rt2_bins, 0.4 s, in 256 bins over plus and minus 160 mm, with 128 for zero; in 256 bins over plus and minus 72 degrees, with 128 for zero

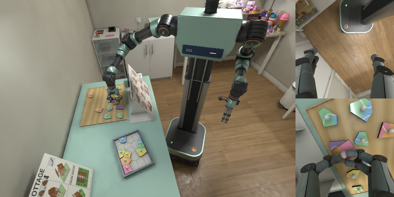R 321 -565 79, 0 0 -100, 25 -97 0, 5, tips 0 -14 129, 12 11 131, -12 6 130. L 172 242 85, 0 -3 -100, -100 7 0, 126, tips 0 75 145, 12 -74 147, -12 -74 147. Base. Camera 1017 39 930, -66 -30 -69, -37 93 -5

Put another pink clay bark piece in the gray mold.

0 188 143 148 129 128 167 255 128 128 128 128 128 128 128 128 128 129 128 128 128 128 128 0 128 128 128 128 128 128 128 128 128 128 128 128
